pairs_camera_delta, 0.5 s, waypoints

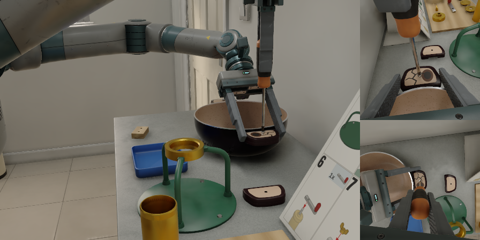R 176 -116 765, 5 95 32, -9 32 -94, 29. L 182 28 820, 18 84 -51, -98 10 -17, 81. Base. Camera 383, -4 -95 -32

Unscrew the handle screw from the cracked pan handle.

R: position x=+1 y=+1 z=+0 rotation rx=-3.1 ry=-66.1 rz=-22.1 grip=-29 | L: position x=+0 y=+0 z=+0 rotation rx=+0.0 ry=+0.0 rz=-0.1 grip=-6 | base forward=+0 left=+0 turn_left=+0.0
